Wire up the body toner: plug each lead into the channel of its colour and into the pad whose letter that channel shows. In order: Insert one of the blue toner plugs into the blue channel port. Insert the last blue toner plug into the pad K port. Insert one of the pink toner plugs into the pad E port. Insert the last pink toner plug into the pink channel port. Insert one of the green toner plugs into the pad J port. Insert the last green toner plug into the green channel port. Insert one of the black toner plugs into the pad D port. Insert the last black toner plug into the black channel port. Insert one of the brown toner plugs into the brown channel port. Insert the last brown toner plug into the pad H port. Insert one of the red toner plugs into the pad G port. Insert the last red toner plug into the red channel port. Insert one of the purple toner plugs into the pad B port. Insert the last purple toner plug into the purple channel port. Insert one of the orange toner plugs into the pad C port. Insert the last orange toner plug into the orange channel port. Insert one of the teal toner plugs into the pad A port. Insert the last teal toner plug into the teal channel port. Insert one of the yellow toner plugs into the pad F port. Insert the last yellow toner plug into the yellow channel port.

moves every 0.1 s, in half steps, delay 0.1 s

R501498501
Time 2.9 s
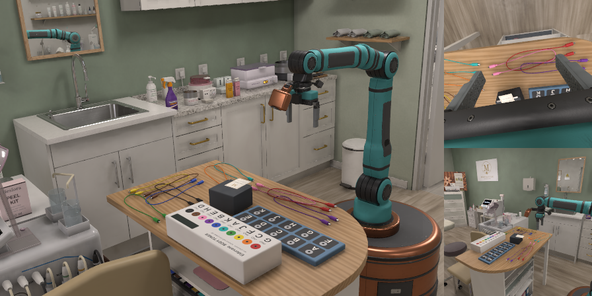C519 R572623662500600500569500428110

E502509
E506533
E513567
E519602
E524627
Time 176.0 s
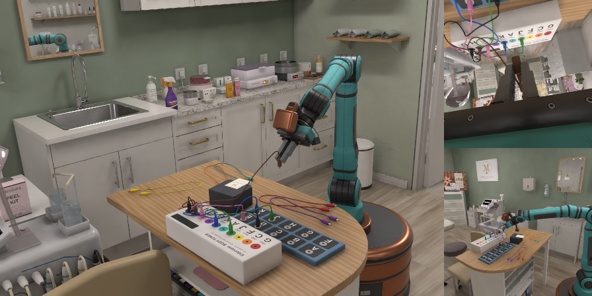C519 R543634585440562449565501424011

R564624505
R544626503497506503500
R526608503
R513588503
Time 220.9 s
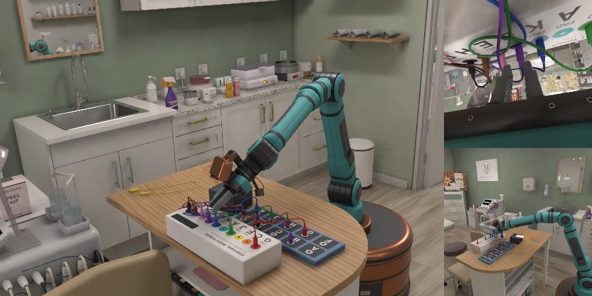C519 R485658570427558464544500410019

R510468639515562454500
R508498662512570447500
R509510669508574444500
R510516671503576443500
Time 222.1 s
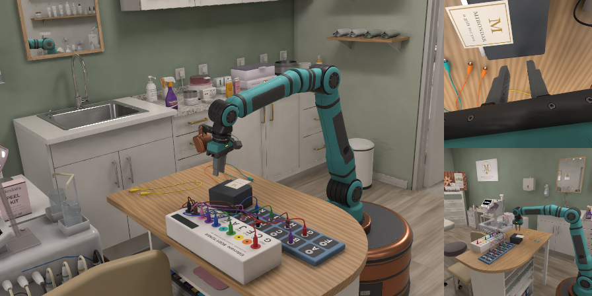C519 R490659640491599506438499421028

R507516645459574462500
R504526633457570467500
R503536618458566475500
R501546585466552483500
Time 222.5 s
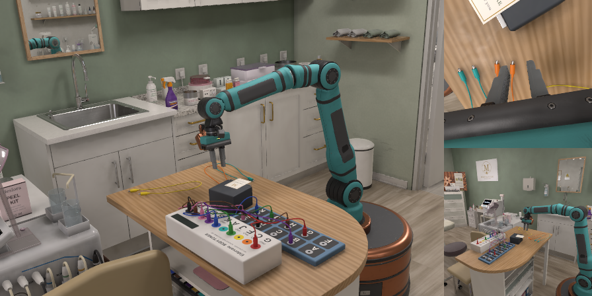C519 R490663665510597480411500455028

R502548555476538490500
R501538524
R501522509494510498500
hold
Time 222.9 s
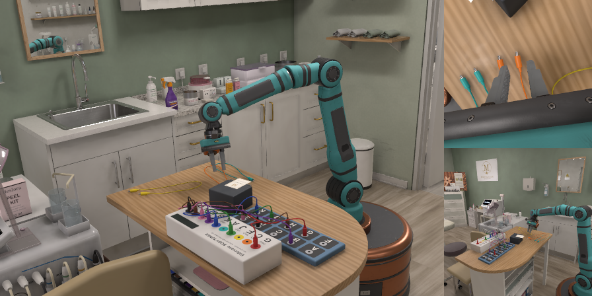C519 R490670671510594468405500470028

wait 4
R504496499
R505496497
hold
R505498497
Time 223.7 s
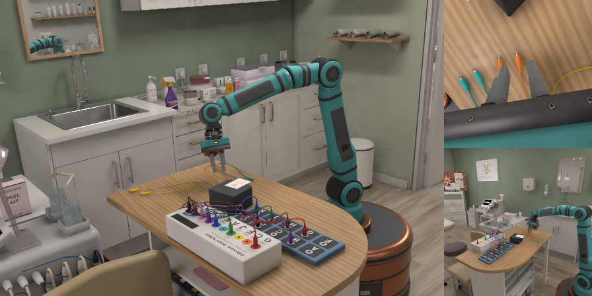C519 R490670671510594467404500471028

hold
hold
hold
R504514499487498496500
R506534500471498491500
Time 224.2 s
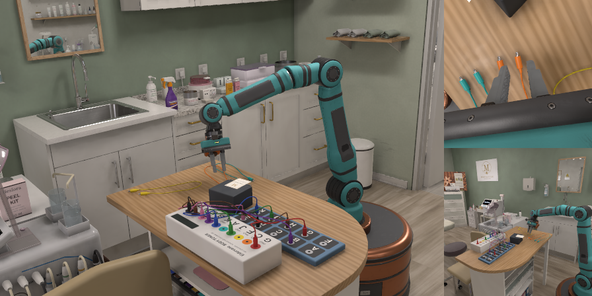C519 R491670671510594467404500471028

R506558502460496488500
R506572502456498486500
R504572501466498489500
R504564501
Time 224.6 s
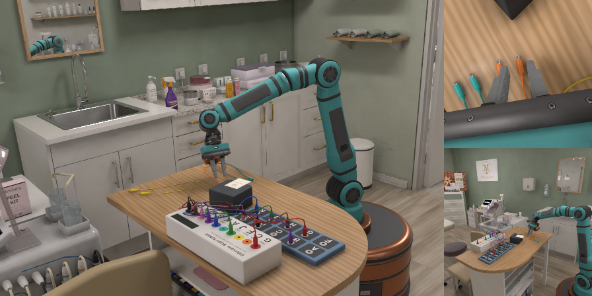C519 R491679671517585450405500469028

R502544501
R504526501496500501500
hold
hold
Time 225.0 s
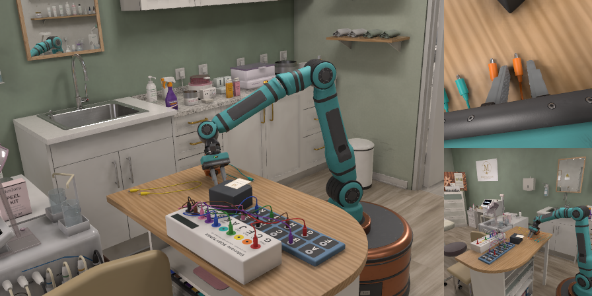C519 R491686671519581445405500469028

R502498501500500500500
R502498501500500500472
hold
hold
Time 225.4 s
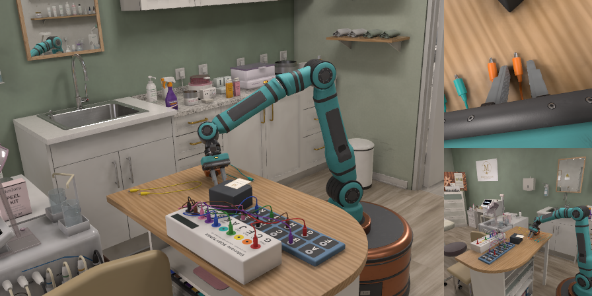C519 R491687671518581444405500469013

hold
R503496499
R503484499
R503466499
R502438501
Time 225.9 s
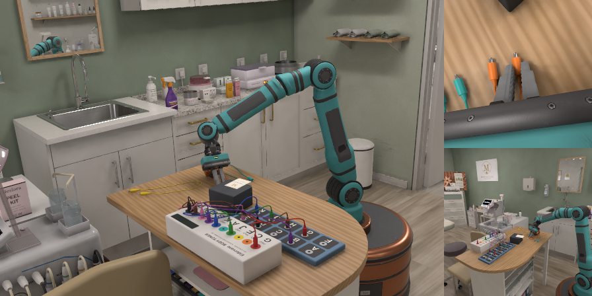C519 R491686671518581444405500469012

R502420501
R502432501
hold
R503482499
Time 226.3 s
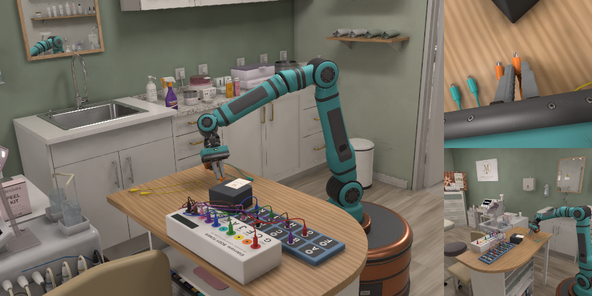C519 R491676671518581444405500469012

hold
hold
hold
R504468499502498501500
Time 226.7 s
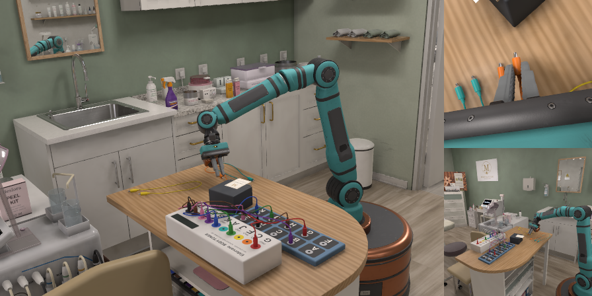C519 R491675671518581444405500469012

R509438497504496501500
R527404490509490503500
R549386481515482505500
R570382469520474509500
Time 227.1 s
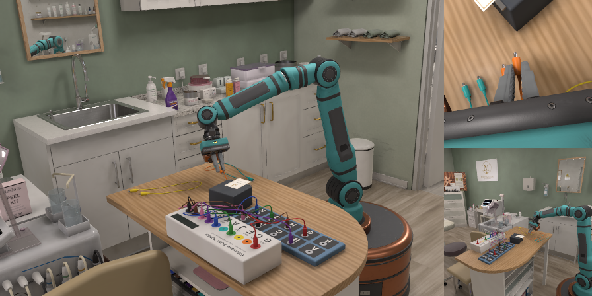C519 R493666670519582447406500466012

R585384461526466512500
R595394455529462514500
R600398452530458516500
R603404451530458521500
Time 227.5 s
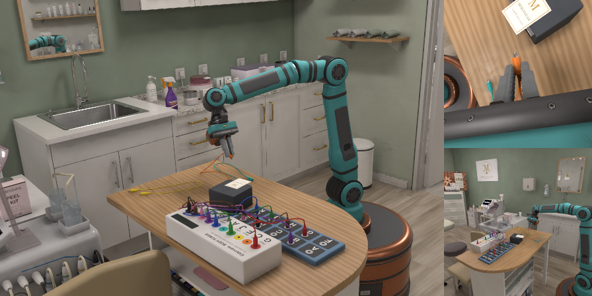C519 R505649664522590462413500451012

R605404451529456522500
R605406451527456524500
R602406450527456524500
R600406450526456525500
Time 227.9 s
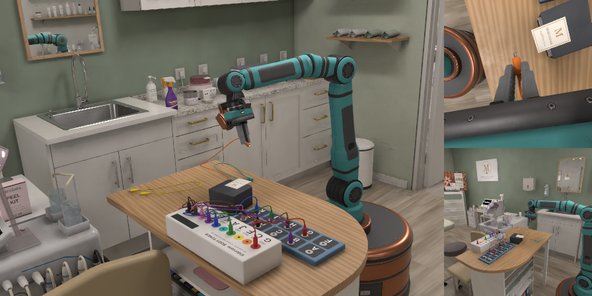C519 R521634657517597482427500432012

R600406448524456527500
R599404446521456530500
R598406446519456531500
R597406447517458532500
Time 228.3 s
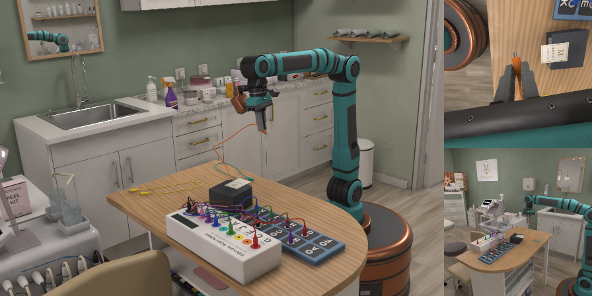C519 R536620648504600497445500416012

R598404445515456533500
R598404446514456535500
R597402442512456536500
R595404442509456535500
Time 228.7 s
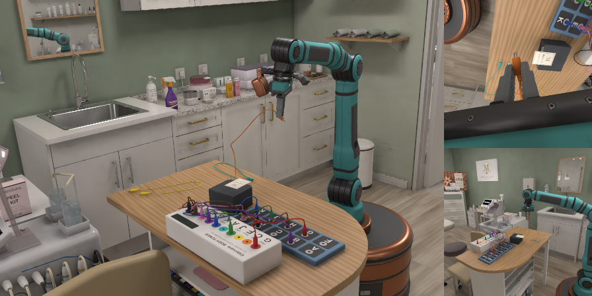C519 R550607641488599505464500407012

R594402440507456536500
R596404438505456536500
R593408431504454540500
R581428415500448544500
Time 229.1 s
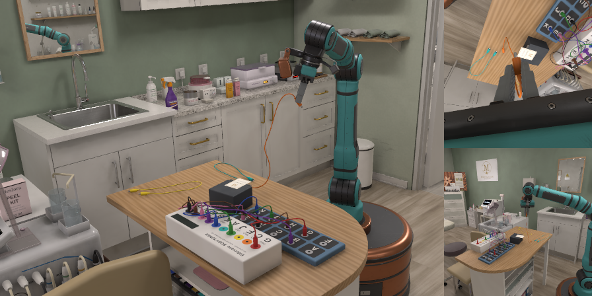C519 R564592631468595505487500401012

R563456397495442548500
R528504390492442546500
R492548393491448539500
R460584407491460529500
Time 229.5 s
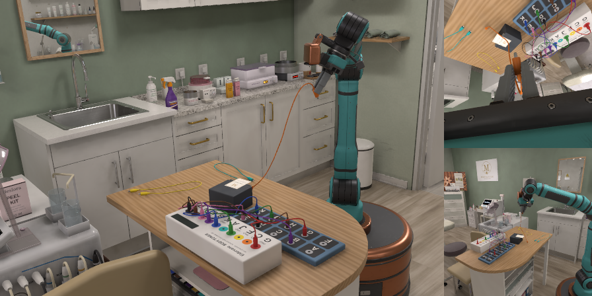C519 R575584616446584492516501401012

R439604418493468523500
R429614427493474519500
R425616433492476516500
R426618436493476514500
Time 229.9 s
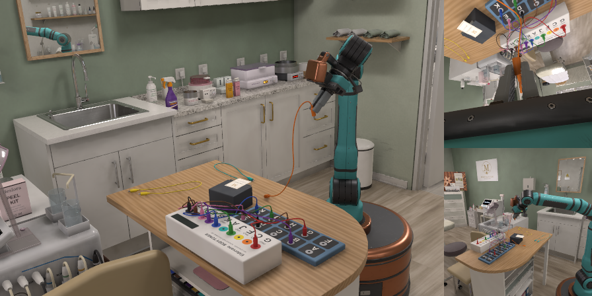C519 R568598602437575477535501406012

R424618437492478514500
R426618436490478513500
R426620437489478513500
R429620438491478513500
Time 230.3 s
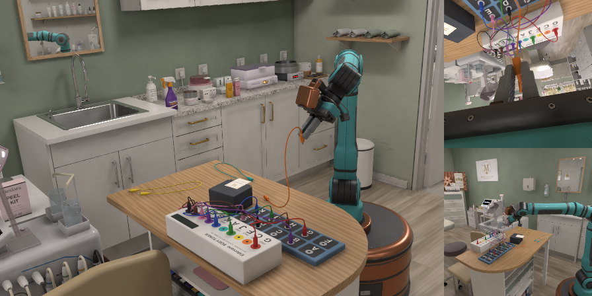C519 R557616591435568467546501411012

R432622441490480513500
R437628446491482511500
R442632453492484509500
R454630464493486507500
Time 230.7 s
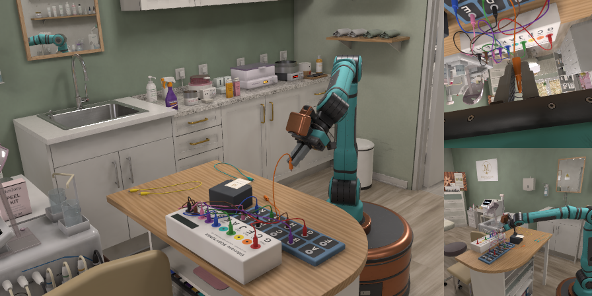C519 R547634581435562456556501417012

R467624474
R481606486498494503500
R489584494499496502500
R496552499
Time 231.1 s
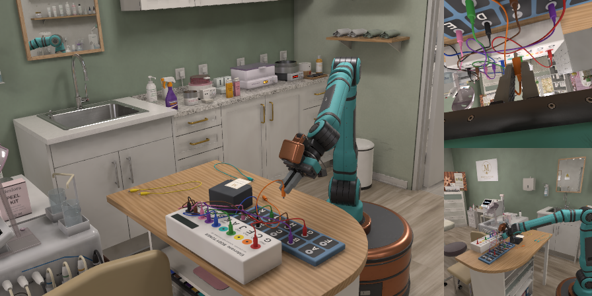C519 R540654575436559451561500421012

hold
hold
hold
hold
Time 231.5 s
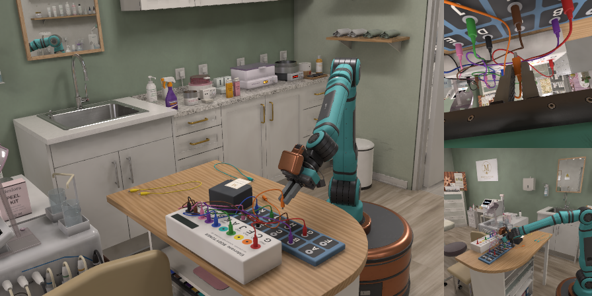C519 R540661575436558450562500421012

hold
hold
R499498504
R498496506
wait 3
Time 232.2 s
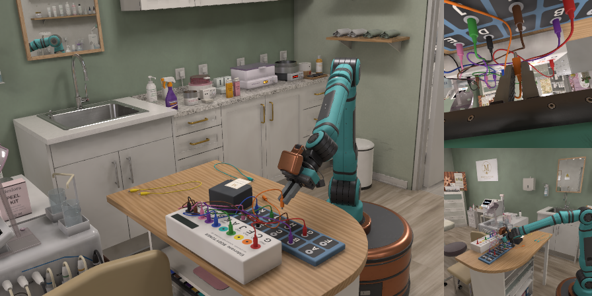C519 R540661575436558450562500421012

hold
R486496482
R472496461
R455502437
R450512428
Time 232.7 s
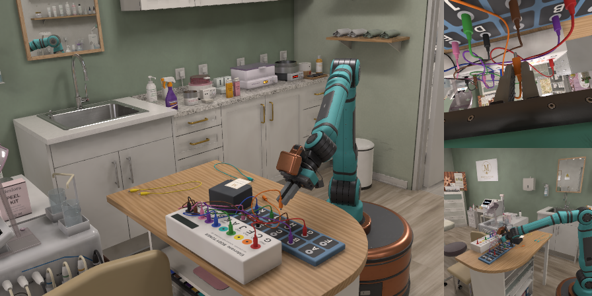C519 R537661572436558450562500421012

R459538445
R473562469
R488574493
R495570503
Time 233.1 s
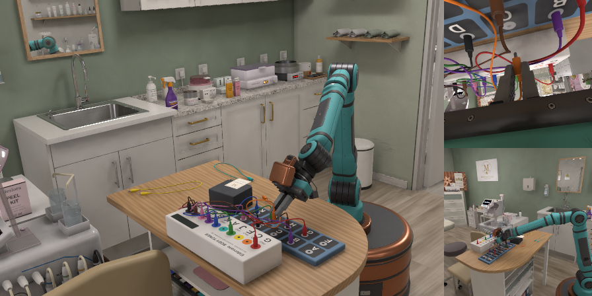C519 R531668563436558450562501421012

R498554506
R499538504
R500528503
R500524503
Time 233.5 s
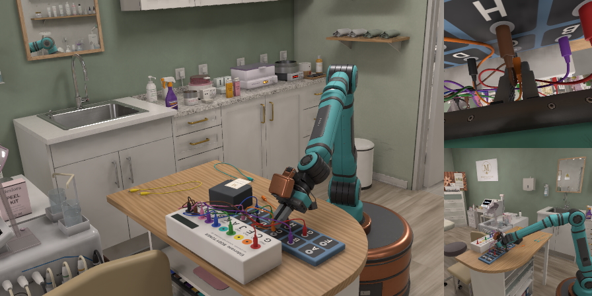C519 R531676564436558450562500421012

R500522503
R499524502
hold
hold
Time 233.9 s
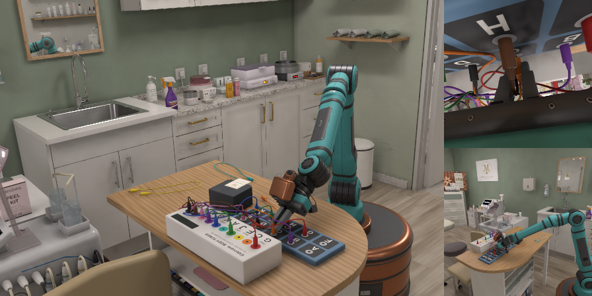C519 R531679564435557449562500421012

hold
R499510502
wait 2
R499504502
R499498502501500498510
R499498502501500498507
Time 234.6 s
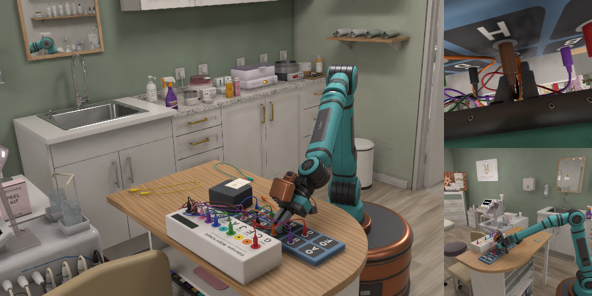C519 R531680564436558450562500421021

R499494502
hold
R503488505
R516474515501498498500
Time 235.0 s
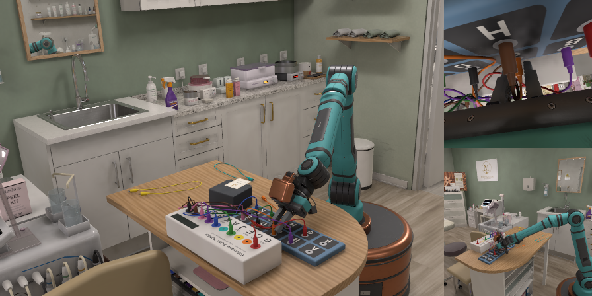C519 R531679564436558450562500421019

R532454527502496497500
R536438536506488492500
R531434538511478486500
R522436536515470484500
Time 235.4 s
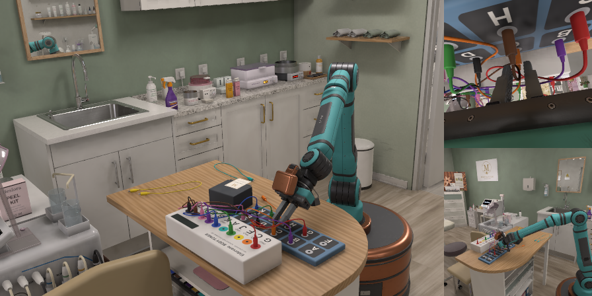C519 R535673567439560449564501423019

R518440540519466482509
R519448550521462481500
R517456564523460481500
R518460572524456482500
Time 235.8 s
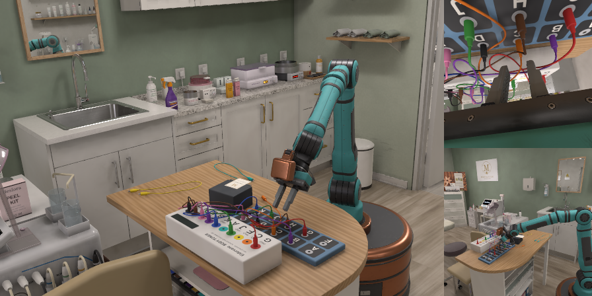C519 R537665574454571446577501436028

R519462592531450481500
R523458616538440478500
R526454639546430479500
R526448653549426482500
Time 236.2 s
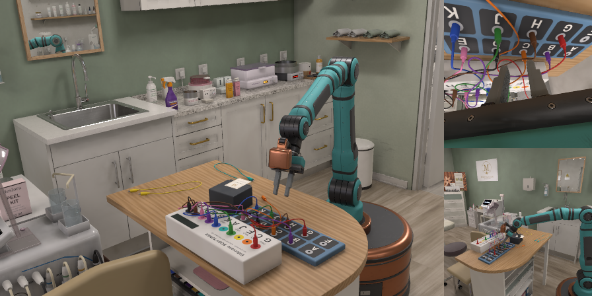C519 R541658591479585452593502463028

R526448658553424487500
R522450660556424493500
R517460653557426498500
R512474640554430502500
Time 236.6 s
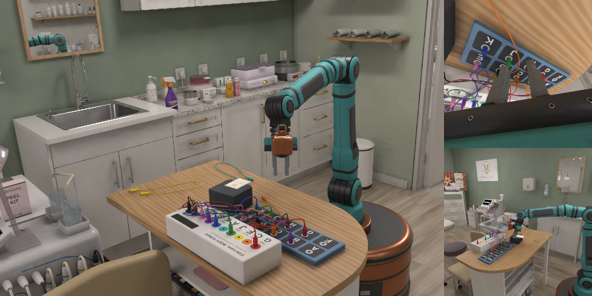C519 R544652612498595470600502498028

R508488614548440506500
R505500585539452507500
R502504556527468506500
hold
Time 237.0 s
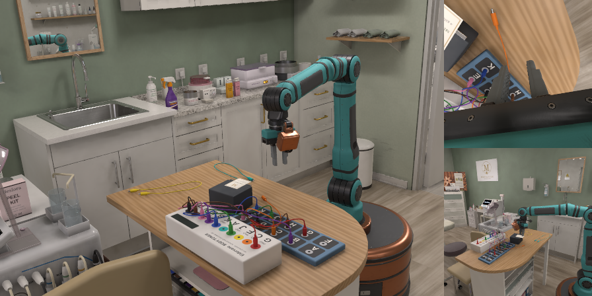C519 R545650629501600493595501530028

hold
hold
R501498503
hold
hold
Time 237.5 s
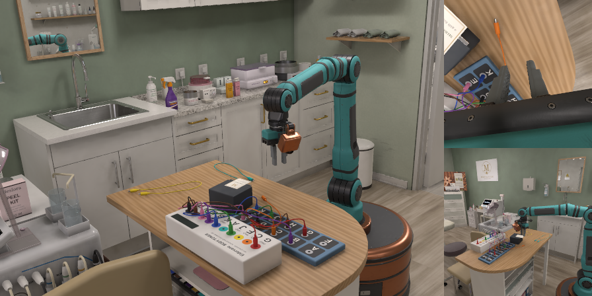C519 R545650631501600498594500535028

R501498503
hold
R502500501
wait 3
R483524511513496505500
R463552518524494509500
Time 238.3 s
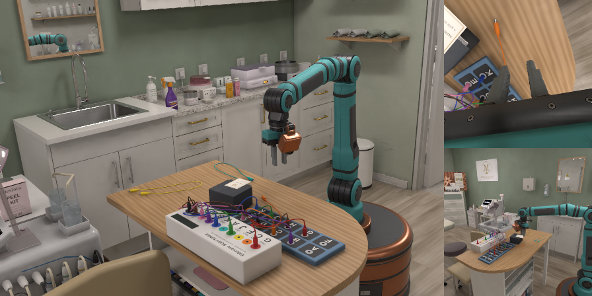C519 R545651631500600498594500535028

R441584527539490515500
R431596529545490517500
R435588528542490519500
R447570523534492517500
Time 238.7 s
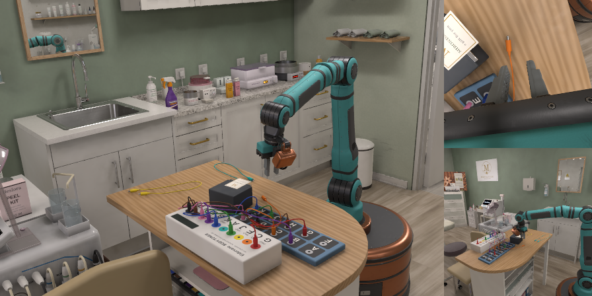C519 R535665635492598520592499540028

R466544518523494512500
hold
hold
hold
